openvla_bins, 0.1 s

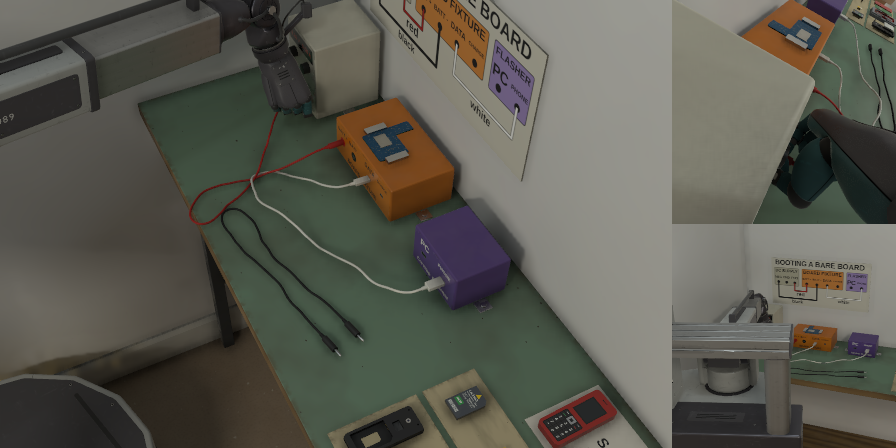R -70 -230 1685, 5 26 96, 40 88 -26, 0, tips 18 37 105, 19 55 104, 7 32 70, -8 29 64, -17 31 57. Camera 1994, -1 -66 -75

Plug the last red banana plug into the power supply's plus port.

130 127 128 130 132 126 1 128 129 127 128 127 127 128 128 128 128 128 128 128 128 128
